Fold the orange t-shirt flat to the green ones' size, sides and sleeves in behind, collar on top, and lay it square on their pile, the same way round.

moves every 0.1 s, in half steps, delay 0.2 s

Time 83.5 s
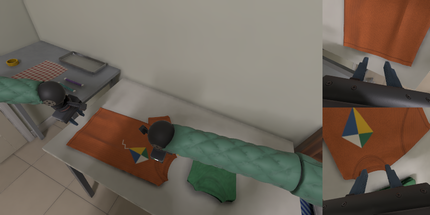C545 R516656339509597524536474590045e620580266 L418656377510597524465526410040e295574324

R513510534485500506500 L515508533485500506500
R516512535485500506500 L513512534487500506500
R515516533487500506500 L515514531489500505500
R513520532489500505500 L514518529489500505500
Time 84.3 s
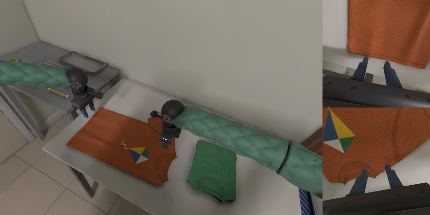C545 R522662354501600503537497593045e616583271 L424662392501600503463504407040e311572339

R505514509 L504512507
R503508503498500501500 L504506505
R502502501 L502502501500500500500
R502498499
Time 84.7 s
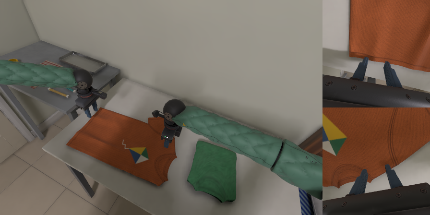C545 R523666358500600500537500593045e614586273 L425666396500600501463501407040e316573342

hold
hold
R501502498 L501500498
R501508498 L505506496
R502514499 L507514496
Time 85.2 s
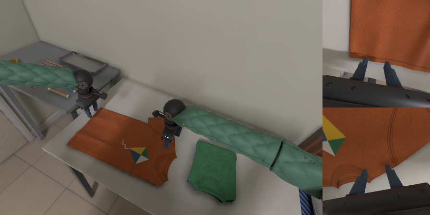C545 R524666358501600499537500593045e614586274 L425666396500600500463501407040e316573343

R504518499 L507518496
R504520499 L505520496
R502518499 L503518497e523506515
R499518498e491512511 L501516498
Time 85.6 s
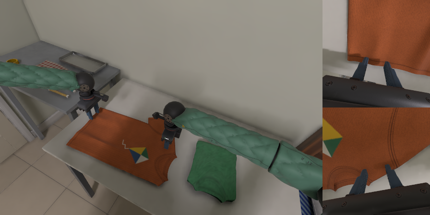C545 R524670358500600499537500593045e614588274 L427670396500600500463500407040e317575344

R501518498 L501514498
R501510498 L501510498
R501512496 L501510496
L501502498
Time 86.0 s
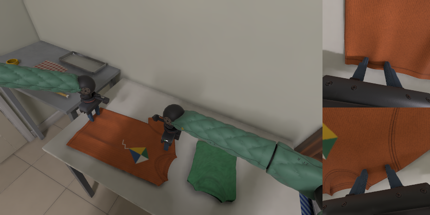C545 R524674359501600499537500593045e613589274 L427674396500600500463501407040e319575345

R501502498501500502496 L501500498500500500496
R501502496 L501500496
R500502494500500500490 L498500494500500500492
R498502492 L498500492
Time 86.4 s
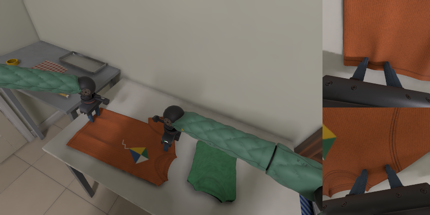C545 R524675358500600500537500593044e613590274 L427675396500600500463501407039e319575345

R498502492500500500496 L498500492500500500496
R497502490 L498500492
R499502490500500500494 L498500492501500502496
R499502490
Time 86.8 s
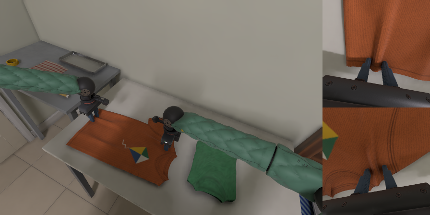C545 R524675358500600500537500593031e614590274 L426675395501600500463501407028e318575344

R497502490500500500496 L500500494500500500496
R497502490 L500500492
R497502490500500500495 L498500492500500500496
L498500492
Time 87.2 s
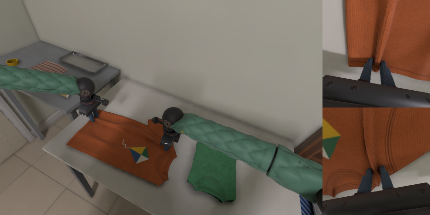C545 R523675356500600500537500593021e614590273 L426675394500600501463501407020e318575344

R500502492498500501496 L498500492500500500496
R500502492 L498500492
R498502492500500500497 L498500492500500500497
R498502492 L498500492
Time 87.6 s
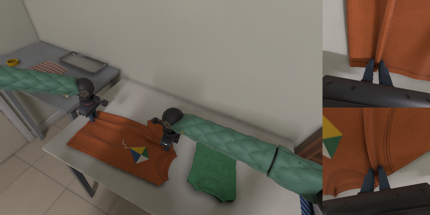C545 R523675355500600500537500593012e614590273 L426675393500600501463501407013e317576344

R498502492500500500495 L498500492500498500495
R500502492 L498500492500498500495
R500502492 L498500492
hold
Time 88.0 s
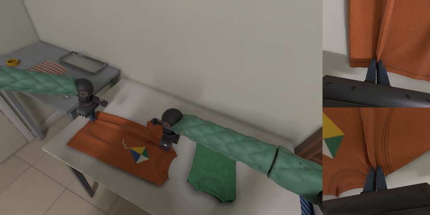C545 R522675355500600500537500593004e614590273 L426675392500600501464501407005e317576343

R498502494
L499500496498500501490
hold
L499500498
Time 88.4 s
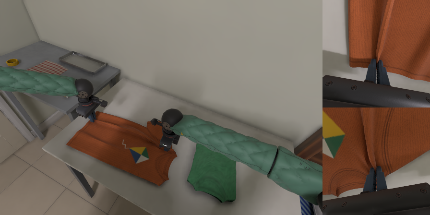C545 R522675354500600500537500593004e615590273 L425675391501600501464501407004e316576343

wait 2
R501498496 L499496498
R500492494 L499490498
R498484494 L499482498
R498474494 L499474496
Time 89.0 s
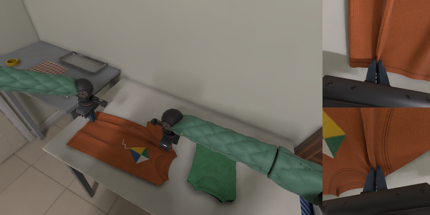C545 R522675354500600500537500593004e615590273 L425675391500600500464500407004e316576343

R500464492 L498466492
R499460490 L495460489
R499456488 L496454486
R498454486 L496450486
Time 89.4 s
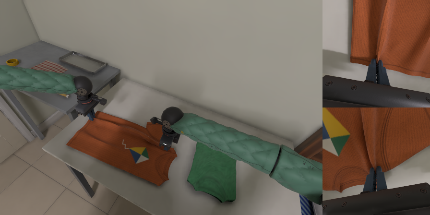C545 R522671353500600500537500593004e615588272 L425671391500600500464500407004e315575342

R498452484e499474502 L494452485
R495452483e499476502 L493454483
R492450479 L492452479e496482495
R491454474 L491450475
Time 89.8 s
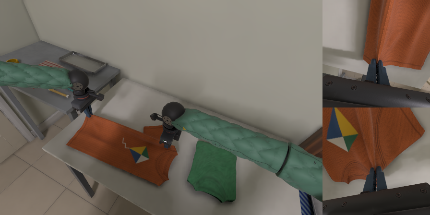C545 R522662350500600500537500593004e617583270 L424661389501600500464500407004e312572339

R492452471 L490450472
R490454472 L490454470
R490456470 L490456470
R490460470 L490460470
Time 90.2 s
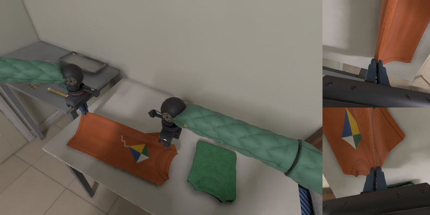C545 R520652346500600500537500593004e618579269 L422652384500600500464500407004e308569336

R489462468498500501500 L489460468
R489464466496500501500 L489462466499500502500
R488466464496500501500 L488466464495502504500
R488466464494500502500e500486500 L488468464
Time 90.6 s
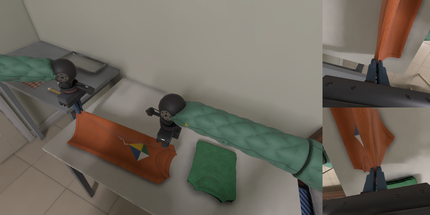C545 R517644340500600500537500593004e619575267 L419644378501600500464500407004e303568332

R485468461494500502500e500486500 L488468462494500502500
R485472461494500502500e500490500 L487470460494500502500
R486476458494500502500e498496501 L485474459495500504500
R487476460495500504500e501498498 L486476458495500504500
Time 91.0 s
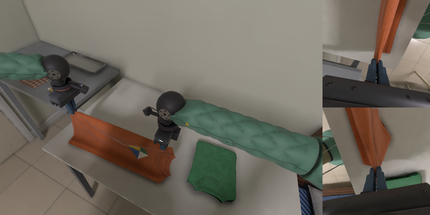C545 R514637333499600496537504593004e620571266 L417637371499600497463497407004e300567328

R486480458495500504500e501496498 L486478458494500502500
R488482462 L488480462494500502500
R489484466496500501500 L487486468
R491488474496500501500 L490488472497500503500
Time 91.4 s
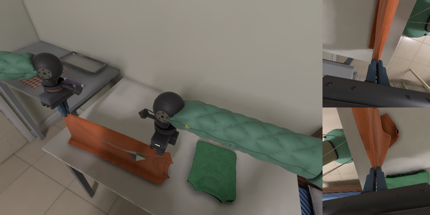C545 R511633325497600493537508593004e621569264 L414633363498600493464493407004e296567324

R493492481 L494492479
R496494486 L496494486498500501500
R500496492 L498496492
hold
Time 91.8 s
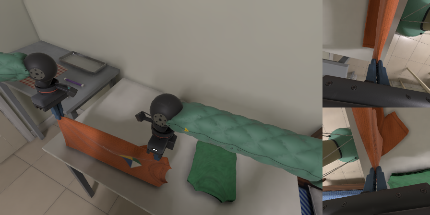C545 R509631319497599490537510592004e621568264 L411631357496600491464490407004e294567322

hold
hold
hold
hold
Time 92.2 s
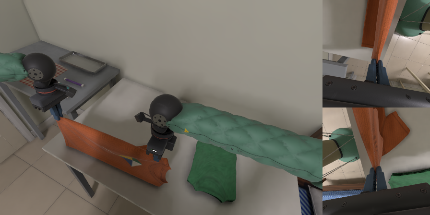C545 R509631319497599490537510592004e621568263 L411631357497600491464490407004e293568321

hold
hold
hold
hold
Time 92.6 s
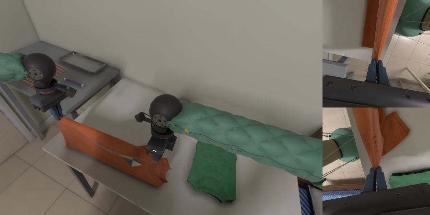C545 R509631319497599490537510592004e621568263 L411631357497600491464490407004e294568321

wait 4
R502498499498500501500 L502496499
R503498503 L503496503498500501500
R505498509496500501500 L506496509497500503500
R508498512497500503500 L508498514495500504500
R509500518495500504500 L509500518493500504500e524490527
R512500522493500504500 L510500522492500502500e531488529
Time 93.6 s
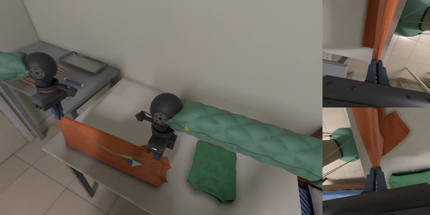C545 R509631320496599489537512592004e621569264 L411631358496599489464489407004e295567323

R511502524490500503500 L511500526490500503500e534488532
R513502523488500503500 L511502526491500505500
R511504524489500505500 L513502523491500505500
R511506524489500505500 L512504522489500505500
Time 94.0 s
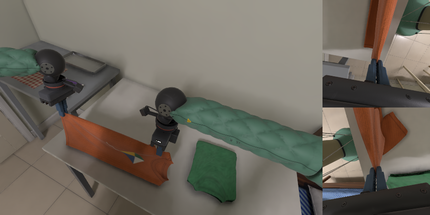C545 R511631325494598484536518591004e620570265 L413631363494598483464482408004e299565327

R510508522489500505500 L510506522489500505500
R512510522489500505500 L510510522487500506500
R512516520487500506500 L510514520487500506500
R510520520487500506500 L510518520487500506500
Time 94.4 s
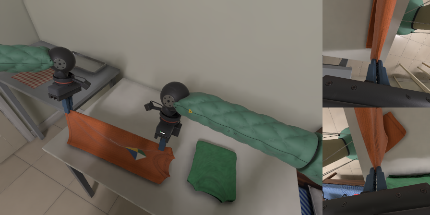C545 R513633330490596475536527589004e619573267 L416633368490597476465474410004e305564333

R510522520487500506500 L510520520487500506500
R509520516487500506500 L509522516487500506500
R508524514486500504500 L508522514487500506500e544504533
R506526513487500506500 L508524512487500506500e544502532
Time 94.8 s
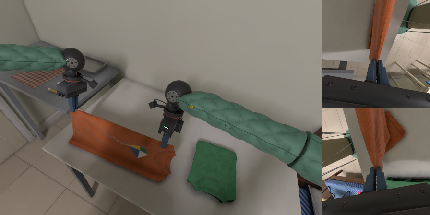C545 R515637335486593466534537586004e617577270 L418637373487593466466464413004e312565338

R508528512485500506500e482524524 L506526513485500506500
R507530511485500506500 L506528513485500506500
R505530511487500506500 L505530511485500506500
R505532511487500506500 L507532511487500506500
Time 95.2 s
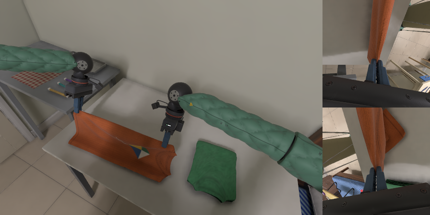C545 R517643338483588456533547582004e615582273 L419643377483589457468454417004e318566343

R507530511487500506500 L507530511487500506500
R507532511487500506500 L507530511487500506500
R506532509487500506500 L505530509489500505500e545518529
R505530509488500503500 L505530509489500505500e545518527
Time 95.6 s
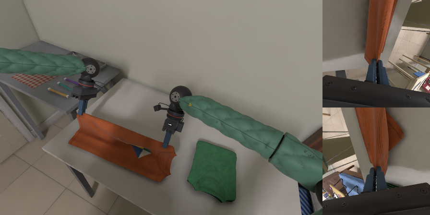C545 R518650341479583448531556577004e612587276 L420650380480583448470444423004e325569348

R505528509490500503500 L505528509489500505500e544516525
R506530509491500505500 L505530509491500505500
R508524512493500504500 L508522512492500502500
R508524512494500502500 L508520512494500502500
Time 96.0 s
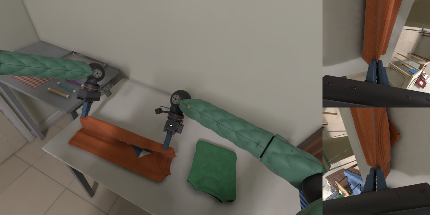C545 R519657344477577441529564572004e609592279 L421657382477577441472436428004e331572352

R506518515496500501500 L508518514
R509516518 L507516519
R510516520498500501500 L510514520498500501500
R509516518 L509514518
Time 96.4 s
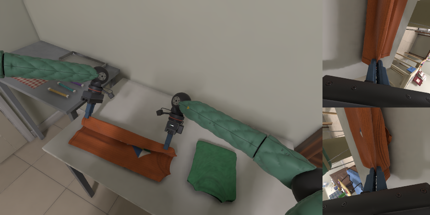C545 R520663347475574437528568568004e607596281 L422663385476574437473433431004e336575355

R508516514 L508516514
R507516511 L505514511
R504512507 L504512507
R504508505 L505508505e530506512
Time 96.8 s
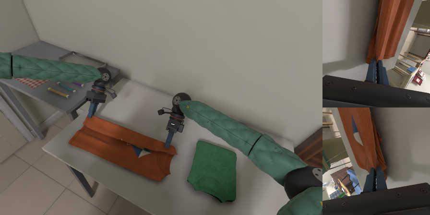C545 R522667352475573436527568568004e604598283 L424666390476573436473432432004e340577357

R503506503e486514510 L504506501e528506513
R502504501e485510512 L502502501
Re487502512
hold
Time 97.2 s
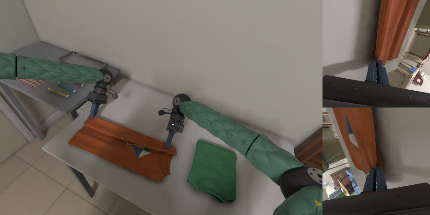C545 R523669353475573436527568568004e603600284 L425669391476573436473432432004e343578358

hold
hold
hold
R501494496502500499500 L501492496
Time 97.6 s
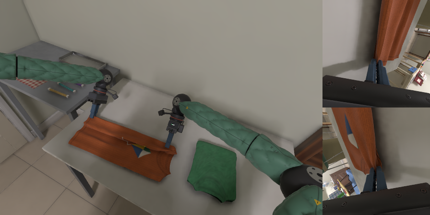C545 R522670353475573436527568568004e603599284 L425670392476573437473432432004e343578358

R498488494504500499500 L498488494504500499500
R498480492506500498500 L498480492508500498500
R497474488508500498500 L497472488510500497500
R498468484512500497500 L496464485512500497500
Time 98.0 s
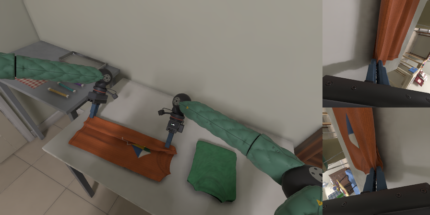C545 R522668353475574438528567569004e604599284 L425668391476575438473433430004e342578358

R497462480513500494500 L495460481513500494500
R494458477515500494500 L492458477513500494500
R491456475515500494500 L491458475515500494500e473478485
R491458474515500494500 L491458474515500494500
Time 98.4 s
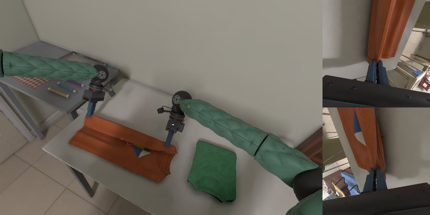C545 R521662350478580444530560574004e607595281 L424662388479581445471441425004e335574354

R491460474515500494500 L491458474515500494500
R490460470517500493500 L490460470515500494500
R489460468517500495500 L489458468517500493500
R488458464517500493500 L488460464517500493500
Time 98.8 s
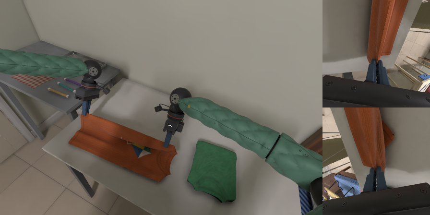C545 R519654345482587454532550580004e612588277 L421654383482587454468451419004e326569349

R488462462515500494500 L488460462517500493500
R486464462515500494500e509474489 L487462460515500494500
R488464462513500494500e508474490 L485464461514500496500
R488466462513500494500e508476490 L488464462513500494500
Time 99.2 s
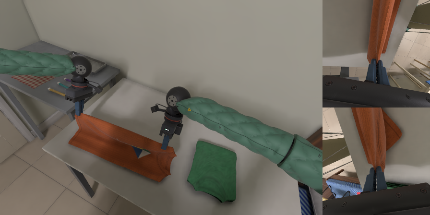C545 R516646338486593465534538586004e616582272 L419646376487593465466463414004e316567342

R487468460514500496500 L487466460513500494500
R485466461512500497500 L485466461511500495500
R487468460511500495500 L485468461510500497500
R486468458511500495500 L485468459510500497500
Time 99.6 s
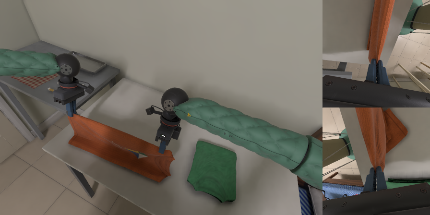C545 R513640330490596474536528589004e618576268 L416639368490596474465473410004e307566334

R485470459511500495500 L486468458512500497500
R485470459510500497500 L486470458511500495500
R485472461508500498500 L486472458509500495500e476498473
R489478466506500498500e501482496 L486478464506500498500
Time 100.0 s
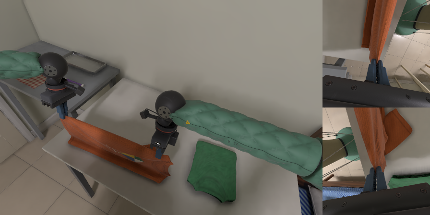C545 R510634322493598482537520591004e620572265 L412633360493598482464481409004e299566328

R492484471505500496500e498488501 L491482474504500499500
R495486481e499496502 L495486481504500499500
R496492486502500499500e499500502 L496490486
R500494492
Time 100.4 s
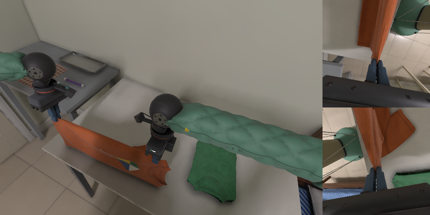C545 R507629315495599486537515592004e621568263 L410629354495599486464485408004e294566322

R500496494 L501496496
hold
hold
hold
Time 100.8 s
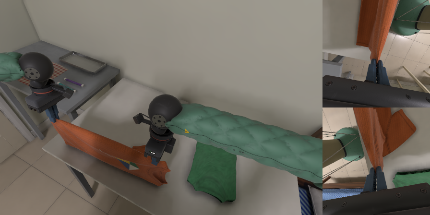C545 R507629314495599486537514592004e621567263 L409629352495599487464486408004e293567320

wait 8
R502500501 L502498499
R504502505 L503500503
R506506509498500501500 L505504511498500501500
R508510514496500501500 L509510516496500501500
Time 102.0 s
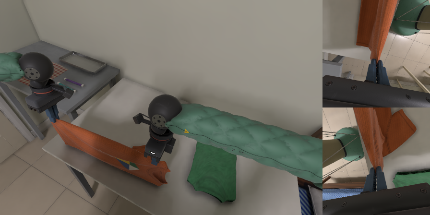C545 R507629315495599486537514592004e621567263 L409629353495599487464486408004e293567320

R510514522496500501500 L512514520496500501500
R511518526495500504500 L511516524495500504500
R513520525493500504500 L511518526493500504500
R513520523493500504500 L513522525493500504500
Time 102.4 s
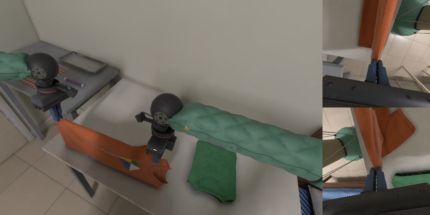C545 R508632318494599484537517591004e621569264 L411632356494599484464483408004e295567323

R513522523492500502500 L513524523492500502500
R511524524490500503500 L511524524490500503500
R511528524491500505500 L509526525491500505500e539494535
R511530524491500505500 L511526524491500505500e544498538
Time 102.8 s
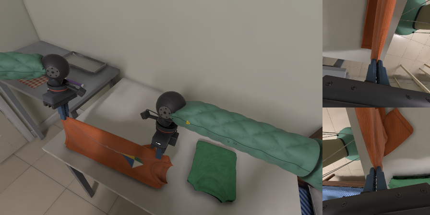C545 R511636324492597478536523590004e620574266 L413637362492597479465477409004e301566329

R513528523489500505500 L512526522489500505500e544500538
R510528522487500506500 L510528522489500505500e541506536
R510528522487500506500 L511528524487500506500
R510526522487500506500 L510526522487500506500
